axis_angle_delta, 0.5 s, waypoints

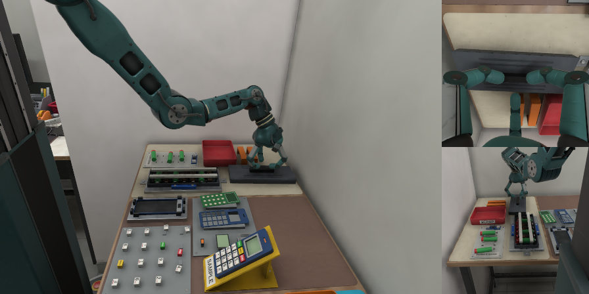R 569 140 36, 0 0 -100, -84 54 0, 40, tips 0 -28 137, 24 14 136, -25 14 137. Base. Camera 280 -575 496, 17 87 -46, 99 -16 5

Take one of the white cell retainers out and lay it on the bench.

position: -0.5 0.0 1.2; rotation: -0.42 0.91 0.00 0.1; gripper: 3.5; thumb: 0.0 0.2 -0.1; index: -0.3 -0.2 -0.1; middle: 0.4 -0.2 -0.2
